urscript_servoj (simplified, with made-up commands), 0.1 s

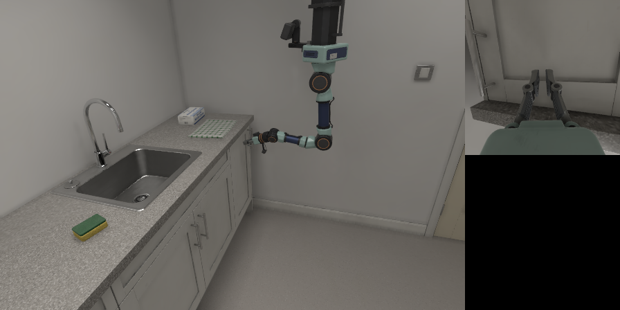R joints -38 -13 112 -25 -35 27, 404 244 782, 85 36 -39, -39 92 0, 12. Torso joints 253. Base. Camera -1025 1179 1531, 78 -45 -44, -53 -85 -7
servoj([-0.6615, -0.2279, 1.9530, -0.4335, -0.6100, 0.4686])
rq_move(223)
set_torso([0.253])
set_base([0.000, 0.000, 0.0000])

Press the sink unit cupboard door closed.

servoj([-0.7050, -0.3317, 2.0792, -0.4801, -0.6477, 0.5176])
rq_move(132)
set_base([0.000, 0.000, -0.0001])
